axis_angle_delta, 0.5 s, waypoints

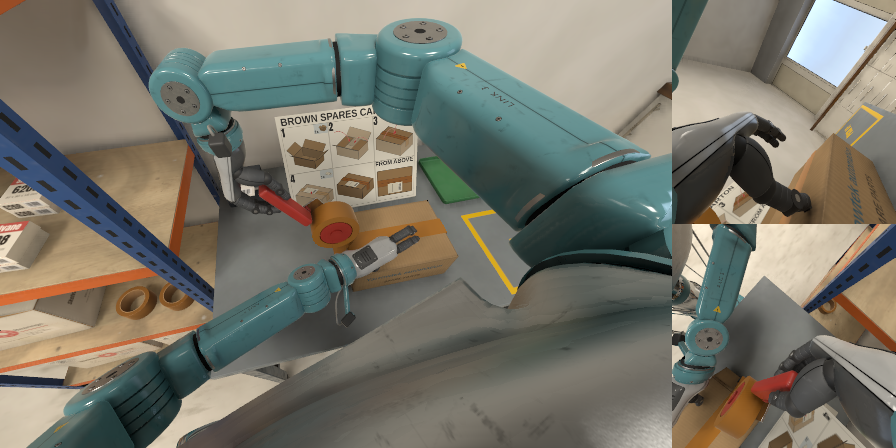R 433 -87 284, -28 -69 -67, 20 64 -74, 17, tips 14 31 124, 23 63 125, 4 65 125. L 283 -287 153, 15 -74 -65, 9 67 -74, 84, tips 13 1 123, 21 -97 125, 4 -98 125. Base. Head -29 55. Camera 109 -35 645, 51 -27 -82, -48 -88 0

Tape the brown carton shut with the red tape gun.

right position: 1.0 3.8 7.5; rotation: 0.97 -0.23 -0.01 8.2; gripper: 0.2; thumb: 0.3 3.2 -1.4; index: -0.3 -1.9 -0.7; middle: 0.1 -1.4 -0.5
left position: 0.1 0.2 -0.7; rotation: 0.16 0.78 0.60 0.6; gripper: 9.6; thumb: 0.4 1.5 -0.4; index: 0.0 0.0 0.0; middle: -0.1 0.0 0.0
base: 0.0 0.0 0.0
head: 0.1 0.1
